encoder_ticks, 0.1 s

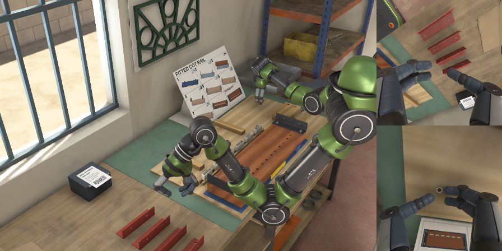R joints 15 39 64 -34 -81 -123, 689 -450 34, 0 0 -100, -28 96 0, 16, tips 0 -17 129, 12 16 131, -12 16 131. L joints 32 22 125 -17 -104 -165, 470 499 195, 6 5 -100, 55 83 8, 26, tips 0 22 129, 12 -21 130, -12 -21 130. Torso joints 543. Base. Camera -137 1187 1033, 53 -66 -54, -79 -62 -2
2222,2495,2779,1665,1122,650,16,0,-17,129,12,16,131,-12,16,131,2410,2296,3470,1858,863,165,26,0,22,129,12,-21,130,-12,-21,130,543,0,0,2048

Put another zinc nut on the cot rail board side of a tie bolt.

2220,2504,2739,1641,1112,719,16,0,-17,130,12,16,131,-12,16,131,2410,2296,3470,1858,862,165,26,0,22,129,12,-21,130,-12,-21,131,543,0,0,2048
